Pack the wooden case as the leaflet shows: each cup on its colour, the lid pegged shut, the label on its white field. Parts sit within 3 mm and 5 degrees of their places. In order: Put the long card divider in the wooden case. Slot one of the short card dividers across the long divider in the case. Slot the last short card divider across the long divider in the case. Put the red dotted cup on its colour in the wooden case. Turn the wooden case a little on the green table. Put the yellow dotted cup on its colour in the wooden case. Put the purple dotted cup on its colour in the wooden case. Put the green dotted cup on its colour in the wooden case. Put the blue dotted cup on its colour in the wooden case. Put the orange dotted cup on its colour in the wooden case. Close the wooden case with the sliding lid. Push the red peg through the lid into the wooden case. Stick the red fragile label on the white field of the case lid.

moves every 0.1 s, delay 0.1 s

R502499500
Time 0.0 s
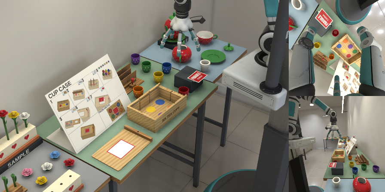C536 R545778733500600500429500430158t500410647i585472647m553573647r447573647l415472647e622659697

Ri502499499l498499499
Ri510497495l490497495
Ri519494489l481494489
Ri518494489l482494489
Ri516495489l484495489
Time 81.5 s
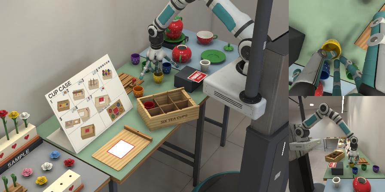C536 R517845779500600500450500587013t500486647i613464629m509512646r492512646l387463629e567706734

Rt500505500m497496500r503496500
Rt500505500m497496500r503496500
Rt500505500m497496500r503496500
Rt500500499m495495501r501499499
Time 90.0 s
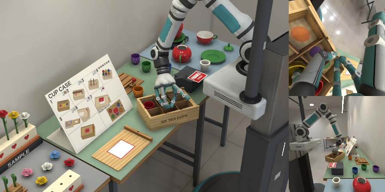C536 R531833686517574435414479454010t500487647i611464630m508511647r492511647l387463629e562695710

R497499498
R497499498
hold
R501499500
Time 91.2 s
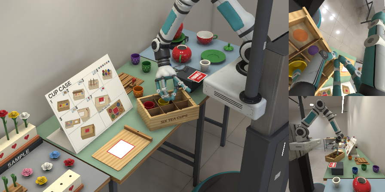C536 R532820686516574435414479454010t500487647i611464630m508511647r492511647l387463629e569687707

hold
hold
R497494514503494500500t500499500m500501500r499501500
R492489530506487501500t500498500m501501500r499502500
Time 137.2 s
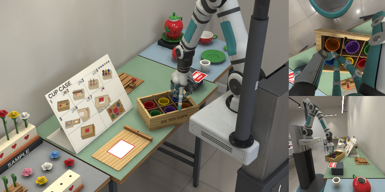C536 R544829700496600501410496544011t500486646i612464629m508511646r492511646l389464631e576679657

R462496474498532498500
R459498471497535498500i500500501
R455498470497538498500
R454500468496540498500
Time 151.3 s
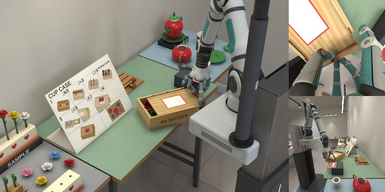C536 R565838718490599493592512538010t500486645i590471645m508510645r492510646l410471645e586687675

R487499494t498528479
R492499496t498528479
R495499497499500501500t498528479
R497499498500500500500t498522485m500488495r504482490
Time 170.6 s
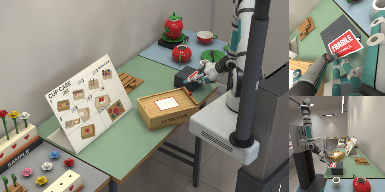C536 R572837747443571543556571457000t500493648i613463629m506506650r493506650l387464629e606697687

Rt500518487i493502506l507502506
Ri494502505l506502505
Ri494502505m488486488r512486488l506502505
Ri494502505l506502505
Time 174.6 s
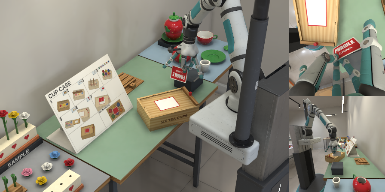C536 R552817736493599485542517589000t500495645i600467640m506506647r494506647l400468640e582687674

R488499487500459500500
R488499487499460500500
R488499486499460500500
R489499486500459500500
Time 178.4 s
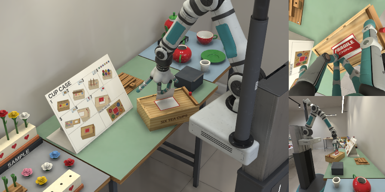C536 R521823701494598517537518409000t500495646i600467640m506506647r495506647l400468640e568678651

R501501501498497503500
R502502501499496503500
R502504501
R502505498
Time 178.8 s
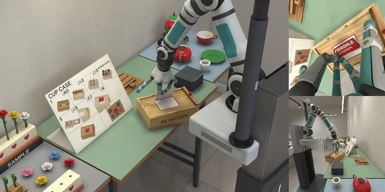C536 R521824702490598515540518410000t500495646i600467640m506506647r495506647l400468640e569679652

R504506493
R505507489500501500500
R506507488
R505508490500501500500
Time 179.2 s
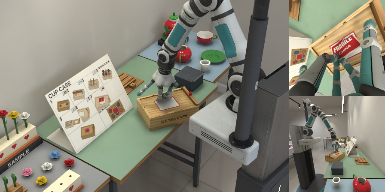C536 R522827699491598515540517410000t500495646i600467640m506506647r495506647l400468640e568679652

R505510491
R504511492500501500500
R503510494500502500500
R503508496
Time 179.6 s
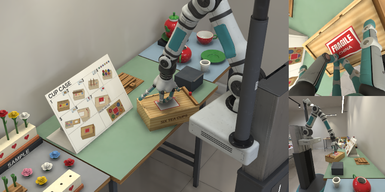C536 R523832695491598515538518409000t500495646i600467640m506506647r495506647l400468640e566680652

R503507497
R502505498
R502503499
hold
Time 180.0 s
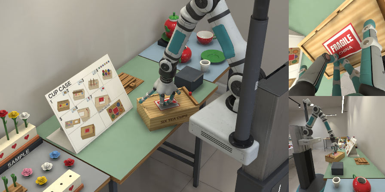C536 R524835694491598515538517409000t500495646i600467640m506506647r495506647l400468640e564682654

hold
hold
R500500501
R500501501
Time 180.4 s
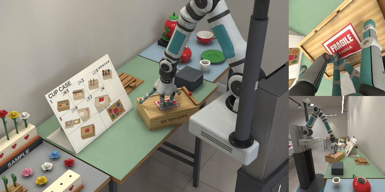C536 R524835694491598515538517409000t500495646i600467640m506506647r495506647l400468640e564682654

R501502501
R501503500
R501503500500501501500
R501502499
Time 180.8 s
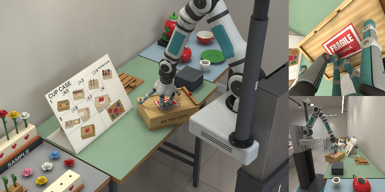C536 R524836694491598515537517409000t500495646i600467640m506506647r495506647l400468640e563683655

R502502500500500500500
R502502500
hold
R501502500
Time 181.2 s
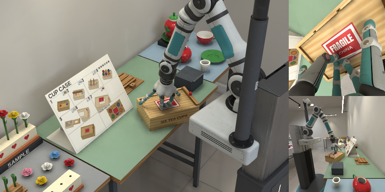C536 R524837694491598515537518409000t500495646i600467640m506506647r495506647l400468640e562683655

hold
Rt501515489m489488490r516483484
R502500500t501515489
R502498500t501515489
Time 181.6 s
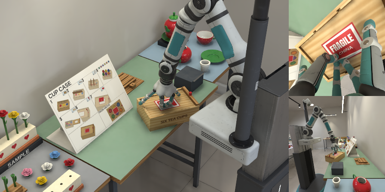C536 R524837694491598515537518409000t500495645i600467640m506506647r495506647l400468640e562683655

R502496500t501515490
R501495500
Rt501515490
Rt501515490
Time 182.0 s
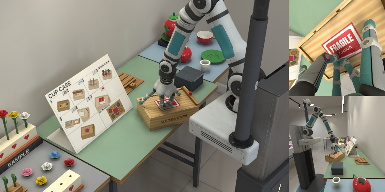C536 R524836694491598515537517409000t500495645i600467640m506506647r495506647l400468640e563683655

Rt501516490
Rt501516490
Rt501512493m491491493r512487489
R501499499t500504498m497497498r504495497
R501501500499500500500t500499500m500500499r500500499
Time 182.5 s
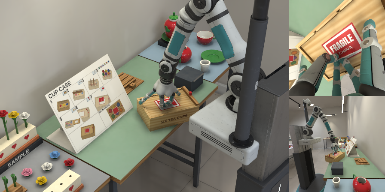C536 R524836694491598515537517409000t500495646i600467640m506506647r495506647l400468640e563683655

R501502501494500496500m500500499r500500499
R501502503488500492500t500499499m500500499r500501499
R500502503484500492500t500499499m500500499
R500502503483500493500
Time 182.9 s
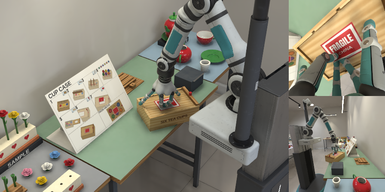C536 R524837695497600507538508408002t500493646i600467640m507508647r493507647l400468640e561685657

R501501501486500495500t500496500m502503500r498503500
R502501499490500496500i504499497m500501500l496499497
R502500497494500497500t500493501i506498495m502504500r496506501l494498495
R502499497496500499500t500497501i507498495m500501500r498504501l493498495
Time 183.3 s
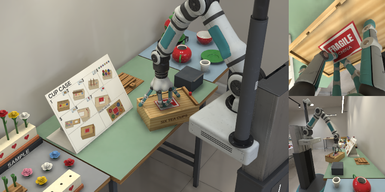C536 R523837695505599487538486408007t500490645i600467640m508509647r493509646l400468640e559690663

R503498496t500493502i508497493m502504500r495507501l492497493
R503498495498500499500i507498494m500501500r496506501l493497494
R503498495497500498500t500490502m502504500r494509501
R502498496t500493501i503499497m500501499r499502500l497499497
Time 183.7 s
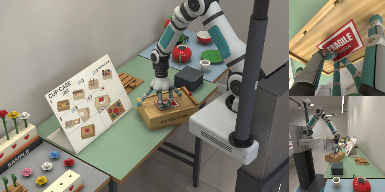C536 R524837693506598483537482409015t500486646i609465633m509512647r490513646l391465633e559690664

R502499497t500491501i502499498m502504500r499502500l498500498
R502499497t500493501m502502500r501499500
R503498497501500501500t500491501m504505500r498503500l497499497
R503496498503500502500t500488501m505507500r496505500
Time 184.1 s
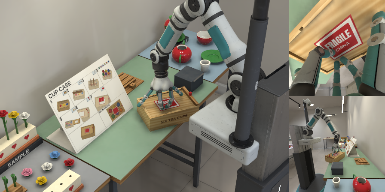C536 R524837692508598481537480409024t500478646i612464630m511515647r488517647l390464632e559690663

R502494498504500502500t500486500m506509500r494508500
R502493500505500502500t500495499l497499497
R502496513508500503500t500501499
R502501526510500504500t500505500r499502500
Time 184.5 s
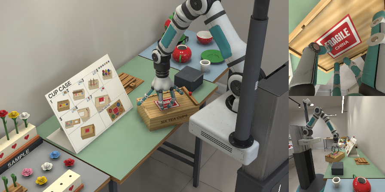C536 R525835691505599486538486408045t500465647i612463629m516523646r483523647l389464631e561687661

R502504522509500504500
R502505509507500503500
R501506500
R501507498
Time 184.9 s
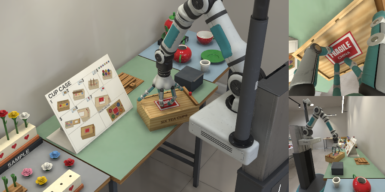C536 R525836700500600499538499407045t500469647i612463629m518524647r482525647l389464631e562687661

R501505500
hold
R501499500
R502496500
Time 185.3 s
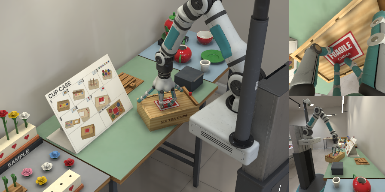C536 R525838699499600500538500407045t500470647i612463629m518525646r482525647l389464631e561688662

R509496503
R516497505
R513501504
R506505502
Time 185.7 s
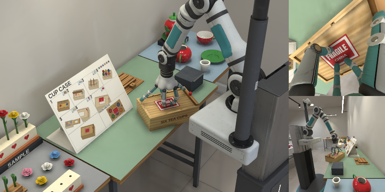C536 R529837701499600500538500407045t500470647i612463629m518525647r482525647l389464631e563687662

R502505500
hold
R501499500
R502496500t500499500
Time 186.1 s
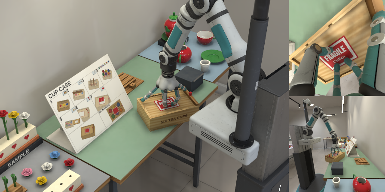C536 R529838701499600500538500407045t500470646i612463629m518525646r482525647l389464631e564687663

R508495502503500501500
R516495504507500503500
R513500503
R506504501502500501500
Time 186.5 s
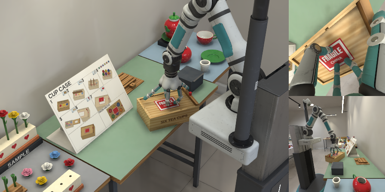C536 R533836702497600505538506408045t500469647i612463629m518525647r482525647l389464631e566685661

R501505501
hold
R501499500
R501496500
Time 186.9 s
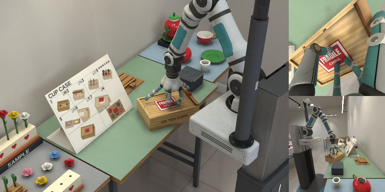C536 R533837702497600506538506408045t500469647i612463629m518525646r482525646l389464631e566685662

R501496500
hold
hold
hold
R501488500t500497500m502503500r498503500
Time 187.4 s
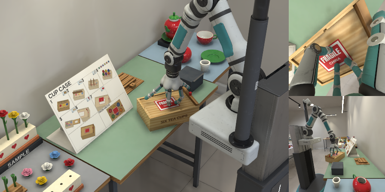C536 R533836703497600506538507408045t500469647i612463629m518525647r482525647l389464631e567684661

R501476500t500493500m504506500r496505500
R504463498t500490500m506508500r494508500
R507455496t500489500m507509500r493509500
R511451493t500489500m507509500r493510500
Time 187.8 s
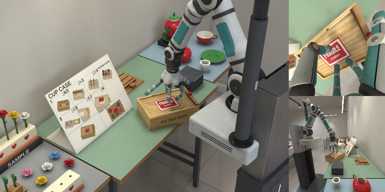C536 R534828702497600506538507408057t500463647i612463629m521529647r479529647l389464631e571679656

R514453491500500500500r495507500
R515462490m503504500
R513473491
R508486495
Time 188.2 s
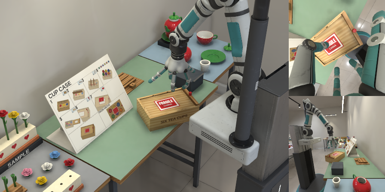C536 R539808699496600507538508408079t500452647i612463629m527538647r472538647l389464631e584670642

R504495498
hold
hold
hold
